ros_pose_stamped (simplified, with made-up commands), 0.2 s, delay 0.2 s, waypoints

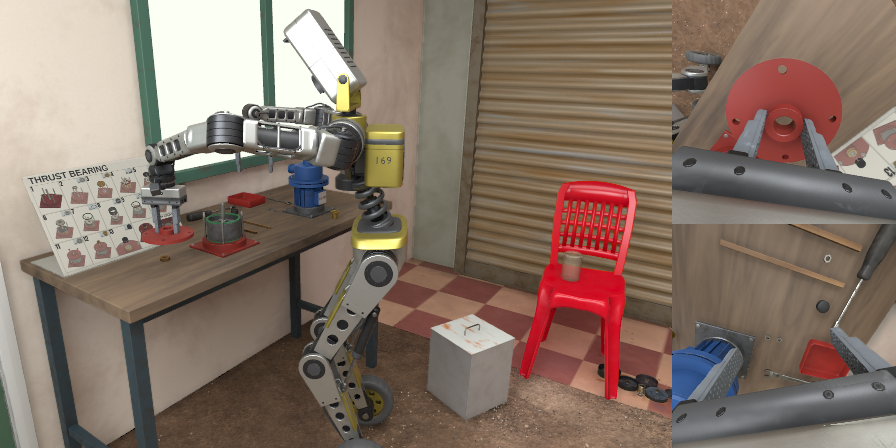R 420 -330 180, 0 0 -100, 100 0 0, 110. L 527 234 127, 0 0 -100, 100 -4 0, 43. Base. Camera -91 1579 591, 10 -95 -31, -99 -11 0
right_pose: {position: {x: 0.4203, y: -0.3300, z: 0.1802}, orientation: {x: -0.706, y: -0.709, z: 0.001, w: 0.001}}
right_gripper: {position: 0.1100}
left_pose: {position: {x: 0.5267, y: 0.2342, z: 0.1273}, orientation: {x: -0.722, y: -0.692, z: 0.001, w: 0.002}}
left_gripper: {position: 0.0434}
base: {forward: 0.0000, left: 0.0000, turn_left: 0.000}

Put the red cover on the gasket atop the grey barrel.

right_pose: {position: {x: 0.4197, y: -0.3296, z: 0.1801}, orientation: {x: -0.706, y: -0.709, z: 0.000, w: 0.001}}
left_pose: {position: {x: 0.4951, y: 0.1524, z: 0.1739}, orientation: {x: -0.729, y: -0.685, z: -0.001, w: -0.002}}
left_gripper: {position: 0.0308}
